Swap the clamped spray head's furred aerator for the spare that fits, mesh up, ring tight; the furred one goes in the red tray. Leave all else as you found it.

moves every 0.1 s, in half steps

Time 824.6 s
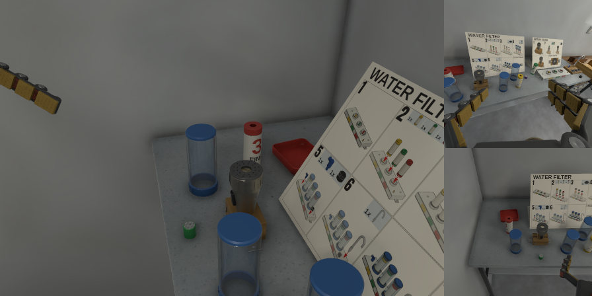C532 R450546332586547480489478403132e391430281

R499496496500500500460
R511500505512508500460
R526506514533520503460
R538510523549532505500
R542510526555538504460
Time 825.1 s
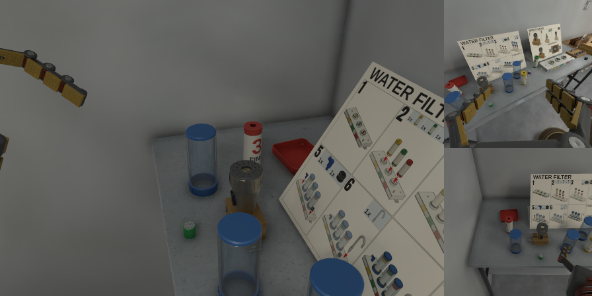C532 R456548335582553478473502404121e394431282

R540510526557540504460
R538510525555540504460
R535508521555542504464
R533508521555544504500
R533508521553546504500
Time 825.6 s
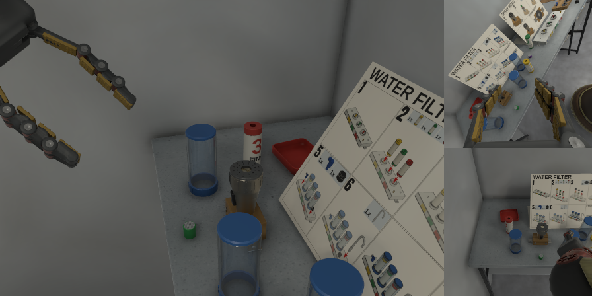C532 R466551342571566478440543433075e399432283

R533508521551546503500
R533508521549548503500
R533508519549550505500
R533506519547552505500
R531506520547552503500
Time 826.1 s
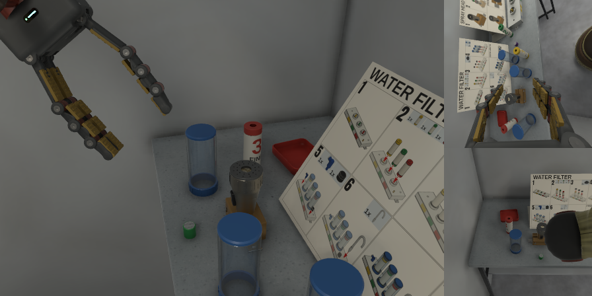C532 R475554348559578479419558489072e405434284

R531506520545554504500
R531508518543556506500
R531506520541556506500
R531506520539556506500
R531506520537558507500
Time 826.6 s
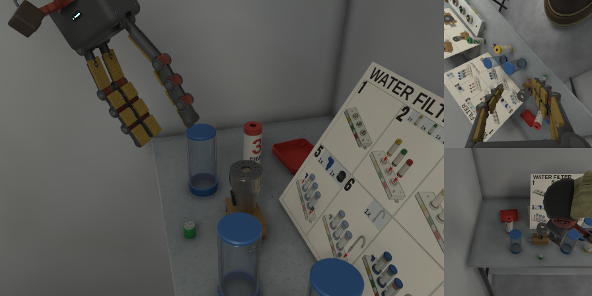C532 R483557354546587483427548550072e412436287

R531508520535560507500
R531508520533562507500
R531508520531562508500
R533508519529562508500
R531508520530562510500
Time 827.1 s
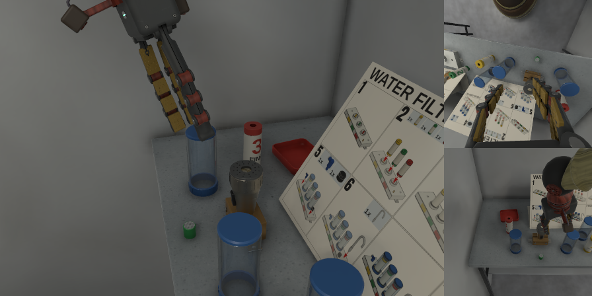C532 R492560360531594487466524591072e420440291

R531510520528564510500
R533510519526564510500
R533512521522564511500
R536512523522566511500
R535514521520566511500
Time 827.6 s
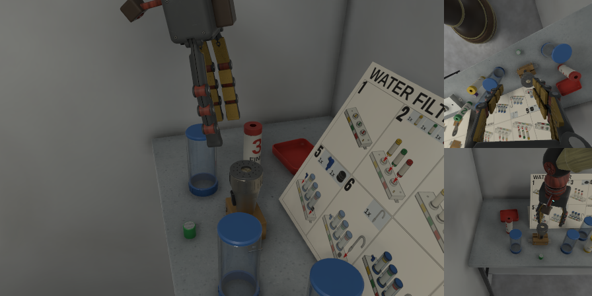C532 R501564366516598493523503597072e430446296

R535516521518566512500
R536520523514566514500
R536526523512566514500
R531534518510558513500
R520538509510546511500
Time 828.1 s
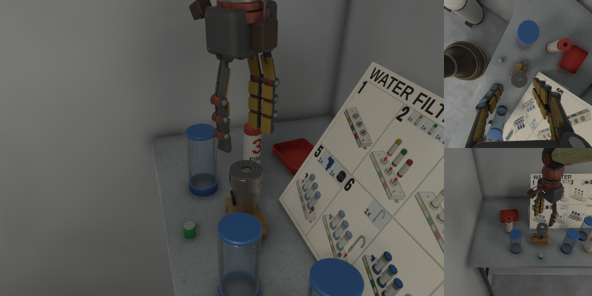C532 R510572372502600498571500570072e442455302

R508530503507528507500
R502510500504512501500
R498498498
hold
hold
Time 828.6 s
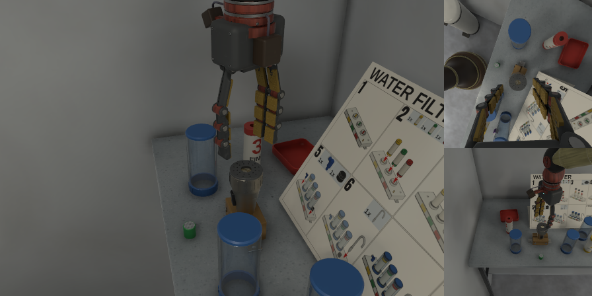C532 R510575372500600500577500563072e445458303

hold
hold
R501494494
hold
hold
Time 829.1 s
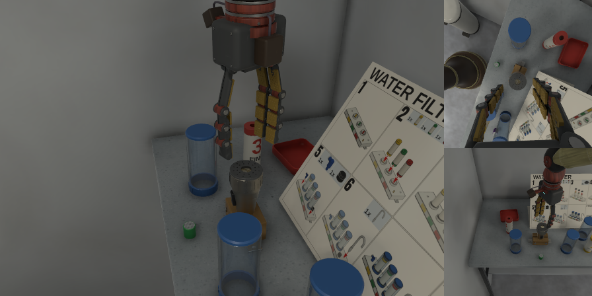C532 R510575372500600500577500564072e445458302

hold
R499500496500500500494
R499520496
R499542496
R500556498
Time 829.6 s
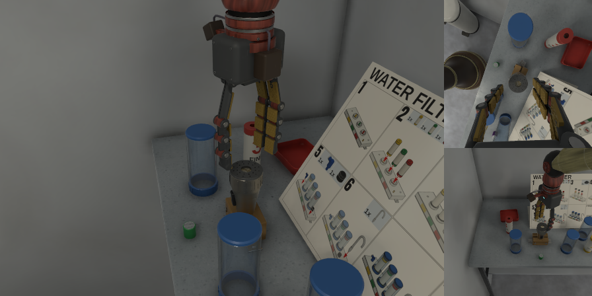C532 R510581372500600500577500564072e446460303

R502552498
R499542496
R499528496500500500460
R497512496500500500460
R499502496502500500460
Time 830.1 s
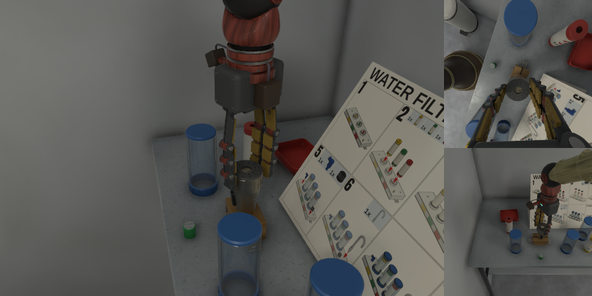C532 R510590371499600500577501564053e448465306

R500496498502500498460
R502496498500500498490
R502496498500500500490
R502496498502492500490
R502494498502454500500
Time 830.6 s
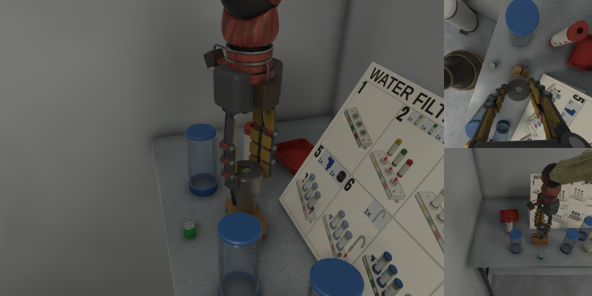C532 R510590371500600500574500567052e448465306

R502492500500410498500
R502490500500386498500
R502488500502380498500
R502488500502380500500
R502486500502382500500
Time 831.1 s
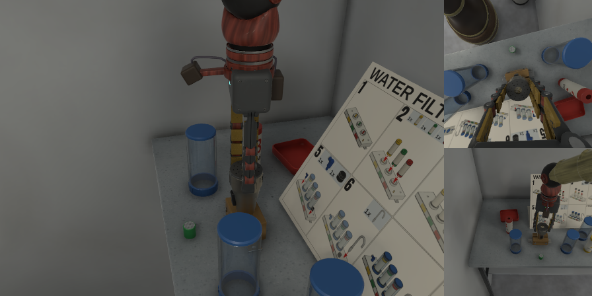C532 R510590371499600500484500599052e448465306

R502486500502382498500
R500486500502382498500
R500486500502382498500
R500486500502382500500
R500486500502382500500
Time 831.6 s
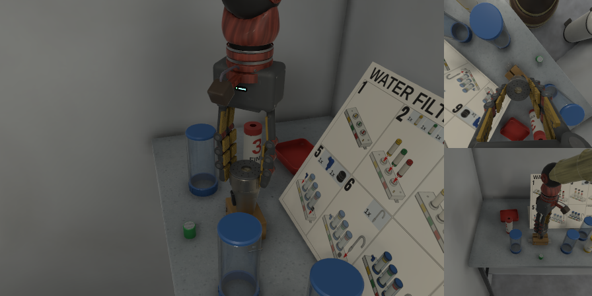C532 R510590371500600500411500545052e448464306

R500486500502382500500
R500486500502384500500
R500486500502384500500
R500486500502384500500
R500486498502382500500
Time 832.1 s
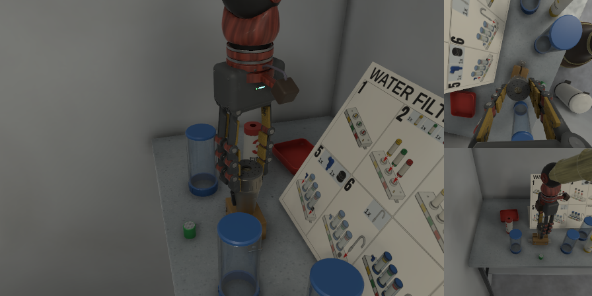C532 R511590371500600499416500446052e448464306

R500486498502382500500
R500486498502384500500
R500486498502384498500
R500486498502382498500
R500486498502382500500
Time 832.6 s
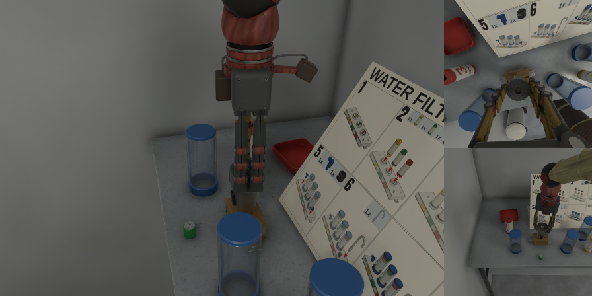C532 R510590372500600499515499401052e448463306

R500486498502390500500
R500486498502430500500
R500486498502472500500
hold
hold
R500488498502500500511
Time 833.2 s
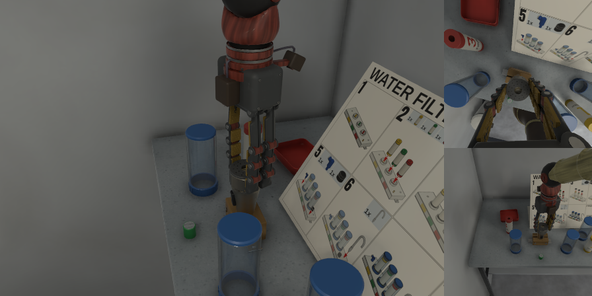C532 R510589372500600499554500416052e448463306

hold
hold
hold
hold
hold
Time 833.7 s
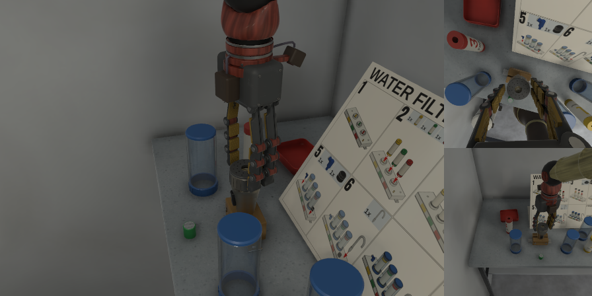C532 R510588372500600500554500416063e448463306

R499500496500508500500
R497500494500548500500
R497502494500592500500
R497502496500616502500
R499500496500620502500
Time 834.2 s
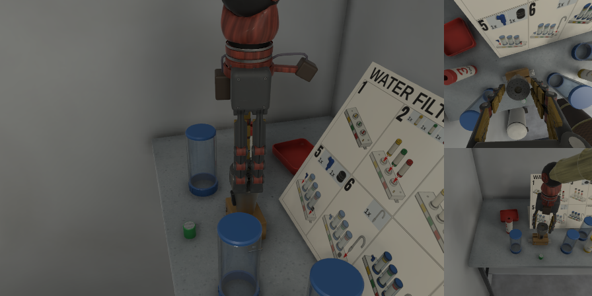C532 R510589372500600500493500400063e448463306

R499498496500622500500
R499496496500622500500
R498494498500620500500
R500496498500620502500
R499498496500620502500
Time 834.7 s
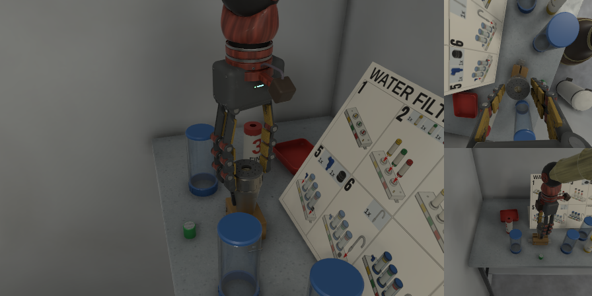C532 R510589372500600500409500459063e449463306

R499498496500622500500
R499496496500620500500
R497496496500620502500
R499496496500620502500
R500496498500622500500
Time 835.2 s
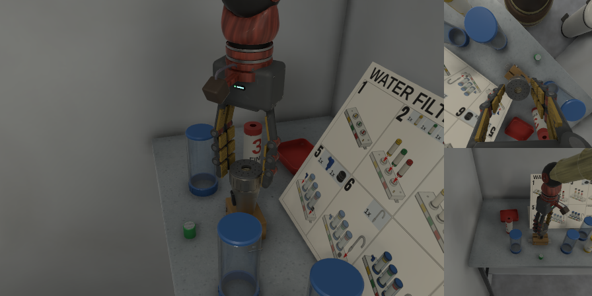C532 R510589371500600500421500561063e449462306

R500496498500620500500
R498496498500620502500
R499496496500620502500
R499496496500622500500
R499496496500622500500
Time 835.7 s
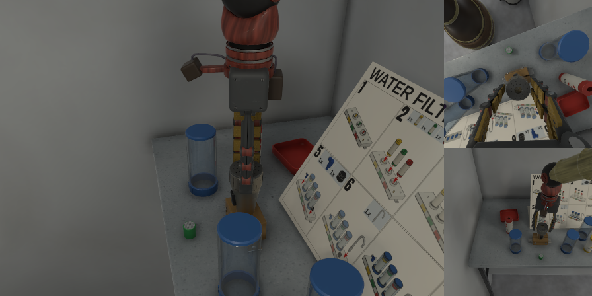C532 R510589371500600500506500600063e449462306

R500496498500620500500
R500496498500620500500
R500496498502612500460
R498496498502572500460
R499496496500528500460
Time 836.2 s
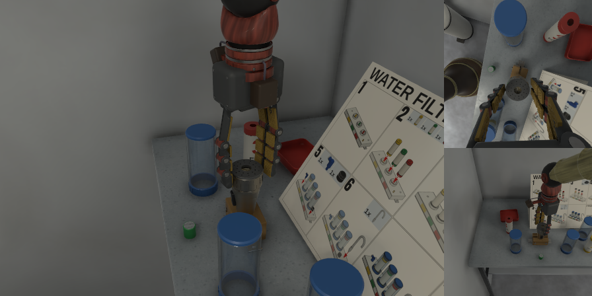C532 R510589372500600500585500552063e449462306

R499496496
hold
R498496498502500500460
R498496498502500500460e497536496
R500496498500500500490
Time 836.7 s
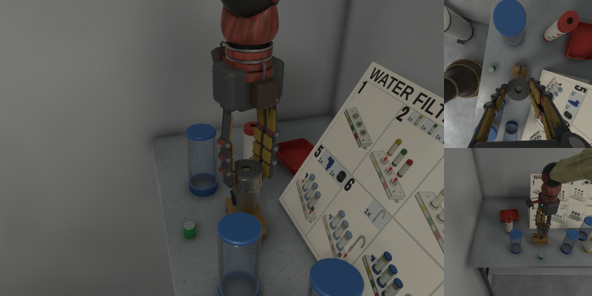C532 R510589371500600500586500552052e449462306

R500496498500500500490
R500496498502500500490
R500496498502492500500
R500494498500452500500
R500492498500408500500
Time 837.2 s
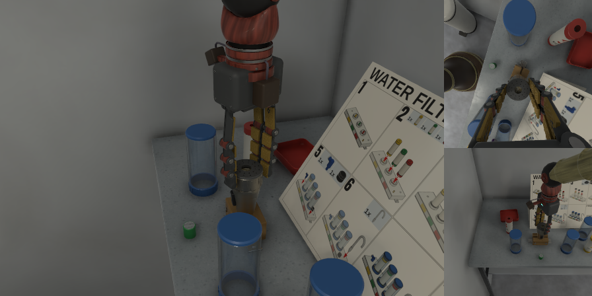C532 R510589371500600500572500569052e449463306

R500490498502384500500
R500488498502380500500
R500488498502380500500
R500488498502380500500
R500488498502378498500
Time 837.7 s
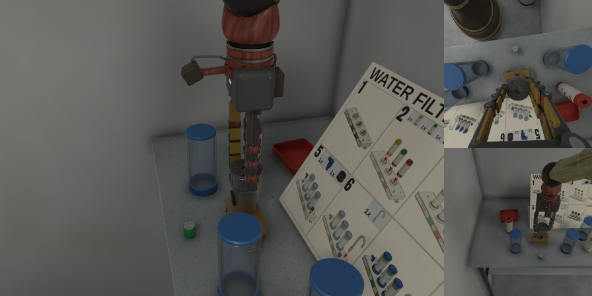C532 R510589371500600500474500597052e449462306

R500488498502378498500
R500488498502380500500
R500488498500380500500
R500488498500380500500
R498488498500378500500
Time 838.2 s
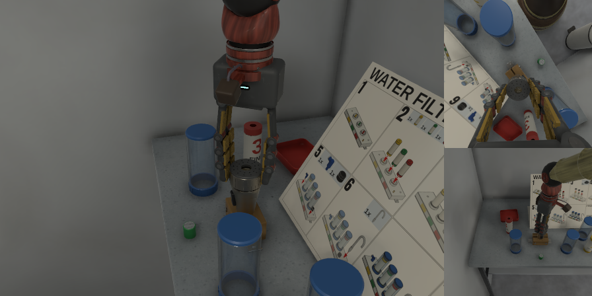C532 R510589371500600500406500534052e449462306

R498486498500378500500
R498486498500380500500
R500486498502380498500
R499486496502378498500
R499488496500378498500
